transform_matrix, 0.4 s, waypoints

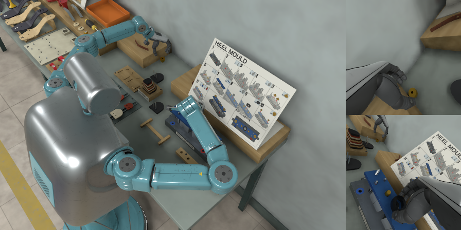R 512 -149 128, 0 -1 -100, 94 34 0, 37, tips 16 18 125, 24 70 126, 6 70 125. L 723 338 78, -1 0 -100, -96 28 1, 50, tips 15 -14 125, 24 -79 126, 6 -79 126. Base. Camera -101 -711 1176, 41 48 -78, 75 -66 -1
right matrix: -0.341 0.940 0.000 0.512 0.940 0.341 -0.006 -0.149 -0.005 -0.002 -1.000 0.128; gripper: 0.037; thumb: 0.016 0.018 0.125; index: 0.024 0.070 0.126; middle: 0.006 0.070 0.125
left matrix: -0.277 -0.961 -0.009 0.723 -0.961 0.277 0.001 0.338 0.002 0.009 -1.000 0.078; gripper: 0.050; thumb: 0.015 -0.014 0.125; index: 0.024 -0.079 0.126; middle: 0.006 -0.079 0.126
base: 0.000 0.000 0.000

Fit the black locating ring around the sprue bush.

right matrix: -0.341 0.940 0.000 0.511 0.940 0.341 -0.005 -0.148 -0.005 -0.002 -1.000 0.128; gripper: 0.023; thumb: 0.015 0.030 0.123; index: 0.023 0.064 0.124; middle: 0.006 0.063 0.124
left matrix: -0.260 -0.966 0.003 0.734 -0.966 0.260 0.002 0.345 -0.003 -0.002 -1.000 0.056; thumb: 0.015 -0.015 0.125
